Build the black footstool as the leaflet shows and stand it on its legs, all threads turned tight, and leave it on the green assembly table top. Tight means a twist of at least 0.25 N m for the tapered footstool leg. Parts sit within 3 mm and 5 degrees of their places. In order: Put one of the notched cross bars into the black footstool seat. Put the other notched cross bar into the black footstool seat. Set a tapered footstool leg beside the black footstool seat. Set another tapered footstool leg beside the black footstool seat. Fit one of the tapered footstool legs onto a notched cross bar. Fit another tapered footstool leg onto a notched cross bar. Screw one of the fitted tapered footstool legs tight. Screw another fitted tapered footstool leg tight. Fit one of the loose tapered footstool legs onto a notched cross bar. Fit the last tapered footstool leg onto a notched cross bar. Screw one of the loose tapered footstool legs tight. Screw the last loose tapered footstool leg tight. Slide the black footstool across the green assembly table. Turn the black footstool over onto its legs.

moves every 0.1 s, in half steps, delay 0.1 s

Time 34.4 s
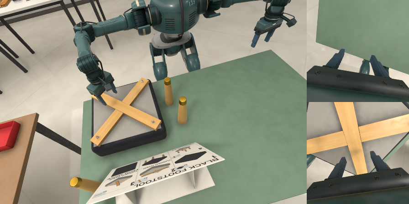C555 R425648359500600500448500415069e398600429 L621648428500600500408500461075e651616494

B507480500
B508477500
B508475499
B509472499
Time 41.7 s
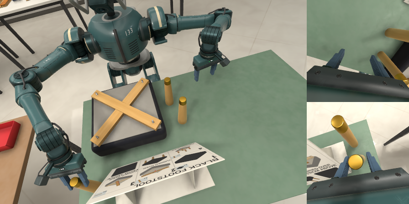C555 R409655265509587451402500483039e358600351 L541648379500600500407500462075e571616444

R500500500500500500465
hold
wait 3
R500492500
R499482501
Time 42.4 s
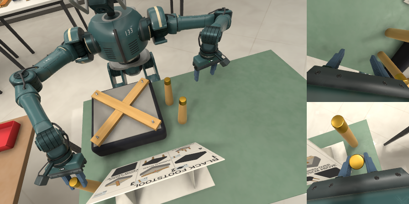C555 R409655265509587451402500483034e358600351 L541648379500600500407500462075e571616444

R493468513
R484466529500502500500
R467476554500504500500e443476528
R456490577500504500500e423474543
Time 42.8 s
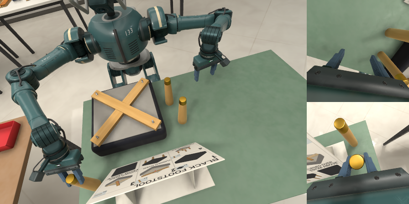C555 R408650268509587451401500483034e355597353 L541648379500600500407500462075e571616444

R452498587500504500500e418486548
R454502589500506500500e425494550
R458500593501506499500
R462500594503506500500
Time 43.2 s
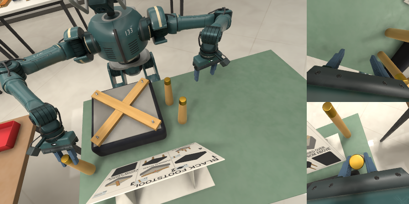C555 R398648286507586450401500487034e337594363 L541648379500600500407500462075e571616444

R467500595501506501500
R472500595501506501500
R474500597500506500500
R472500598500506500500
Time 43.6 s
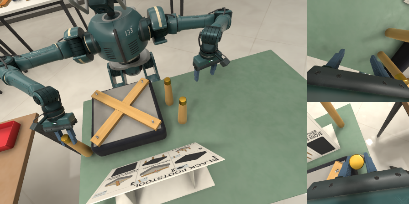C555 R390648307504587450400500491034e324596375 L541648379500600500407500462075e571616444

R472502598501508499500e457518556
R474502594501506501500
R480508578501506501500
R484516557
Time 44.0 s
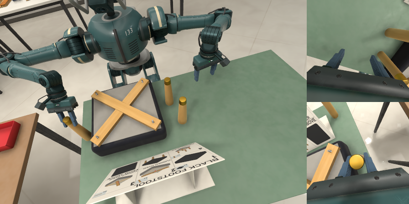C555 R384648328502586450400500496034e314601387 L541648379500600500407500462075e571616444

R489524531
R496526513500502500500
R500522503
R500514500
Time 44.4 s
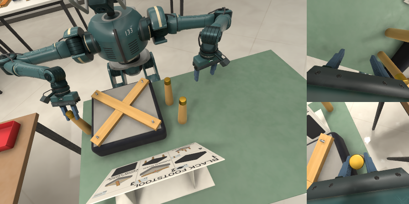C555 R382653336501586450400500499034e311605391 L541648379500600500407500462075e571616444

R500506500
hold
hold
R500504500503500500531
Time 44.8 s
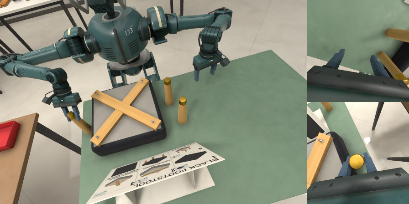C555 R382654336501586449400500499034e311605391 L541648379500600500407500462075e571616444

hold
R500502500500500500500
hold
hold
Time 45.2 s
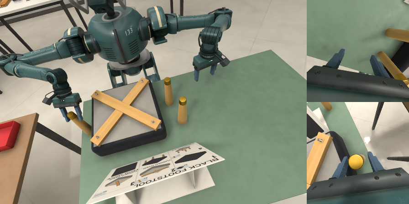C555 R382655336501587450400500499060e311605391 L541648379500600500407500462075e571616444

hold
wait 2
R499484504
R500464508
R502438510499498499500
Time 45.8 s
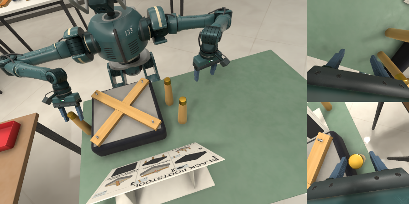C555 R382652336501587450400500499065e311605392 L541648379500600500407500462075e571616444

R504422504499494499500
R512436476497486497500
R523462442494478494500e510480487
R528484413490476493500e516480477
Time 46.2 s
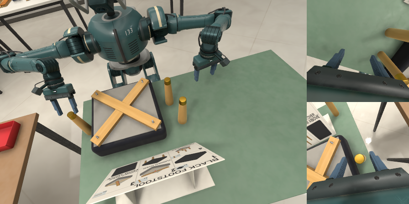C555 R383639335505586449400501493065e312602392 L541648379500600500407500462075e571616444

R533494396487474493500
R537500389487472493500
R536502388487470493500
R534500389484470493500
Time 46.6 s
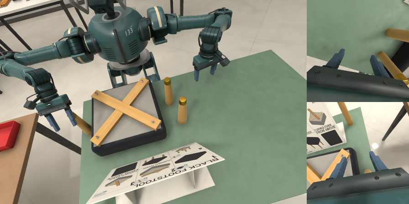C555 R391637314519581445404505474065e316599385 L541648379500600500407500462075e571616444

R534500389483470492500e534494455
R536500388480472492500e540494452
R534500389480474492500
R536502390481474493500
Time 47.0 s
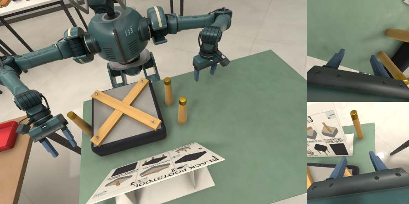C555 R399637287538572442414506450065e327598371 L541648379500600500407500462075e571616444

R534502389481476493500
R533500390481478493500
R530500396483480495500
R524502420487486496500
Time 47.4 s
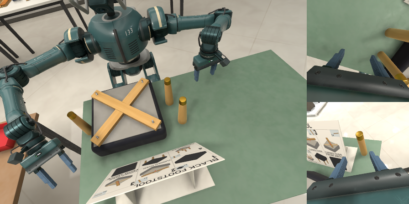C555 R406637266551564442423503436065e337602361 L541648379500600500407500462075e571616444

R516504449491492497500
R507502473
hold
hold
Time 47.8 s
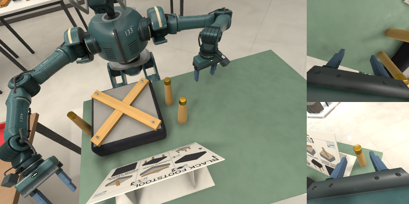C555 R410637254557559442428501430065e348608354 L541648379500600500407500462075e571616444

hold
R507514493
R518528484
R529546473
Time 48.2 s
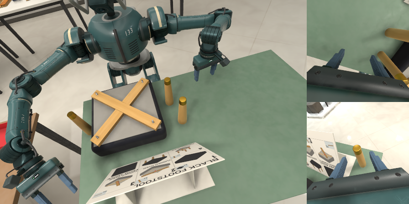C555 R411639253556559442428500431065e349608354 L541648379500600500407500462075e571616444

R537554464
R539552462
R533540465
R522526474
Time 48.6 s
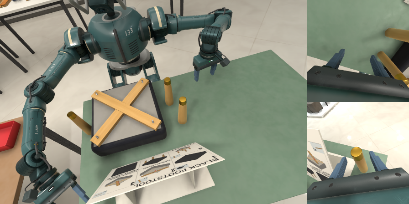C555 R419650245557559442428501430065e362615349 L541648379500600500407500462075e571616444

R515516484
R507508493
R503502497
R499500499
